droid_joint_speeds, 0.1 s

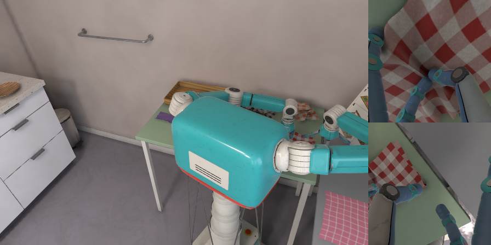R joints 67 78 -64 129 75 -73 -132, 427 -272 146, 32 10 -94, -88 -34 -34, 29, tips 0 -21 123, 93 0 111, 0 21 123, -93 0 111. L joints 79 1 -73 53 75 -83 -8, 473 -64 11, -1 0 -100, -28 96 0, 0, tips 0 7 121, 76 0 122, 0 -4 118, -75 0 122. Torso joints 426. Base. Camera -696 -468 1095, 55 55 -62, 65 -75 -9

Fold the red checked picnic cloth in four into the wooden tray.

[0.00, 0.01, 0.00, 0.01, 0.00, 0.00, 0.01, 0.77, 0.000, 0.000, 0.000, 0.000, 0.000, 0.000, 0.000, 0.000, 0.000, 0.000, 0.000, 0.000, 0.06, 0.07, 0.05, 0.14, 0.03, -0.09, 0.07, 1.00, 0.000, 0.000, 0.000, 0.000, 0.000, 0.000, 0.000, 0.000, 0.000, 0.000, 0.000, 0.000, 0.000, 0.000, 0.000, 0.00]
